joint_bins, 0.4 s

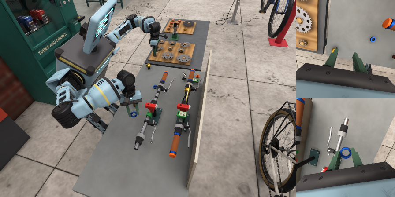R joints 142 52 -95 107 -87 104 113, 502 -305 262, 15 -22 -96, -86 -51 -1, 33. L joints 153 71 -111 114 -75 96 42, 430 378 221, 0 -1 -100, 1 -100 1, 46. Torso joints 389. Base. Camera 801 -832 987, -25 65 -72, 95 30 -6

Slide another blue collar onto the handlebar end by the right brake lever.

123 146 133 129 130 114 114 53 128 127 128 129 128 128 129 107 128 128 128 128
